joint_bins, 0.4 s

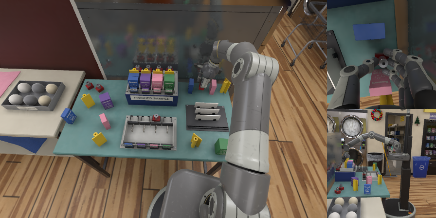R joints 0 63 12 59 -21 64 -11, 784 117 925, 4 14 -99, 100 2 5, 20, tips 0 -19 174, 30 13 175, 0 25 179, -30 13 175. Torso joints 847. Base. Head 15 56. Camera 9 176 1704, 54 15 -83, 27 -96 0

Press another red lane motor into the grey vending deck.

128 104 132 141 122 145 108 10 128 127 129 128 128 128 128 128 128 128 128 129 128 128 128 128 128 128
